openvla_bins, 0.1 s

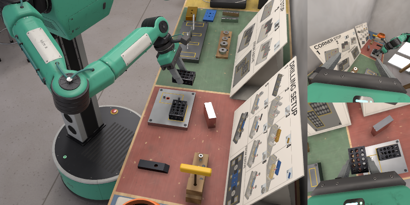R 102 -98 1243, 47 72 51, -30 68 -67, 50. L 271 -544 1339, 15 88 -45, -99 13 -7, 110. Base. Camera 886, -7 -72 -69

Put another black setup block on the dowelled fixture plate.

117 135 122 128 125 125 94 128 128 128 128 128 128 255 128 128 128
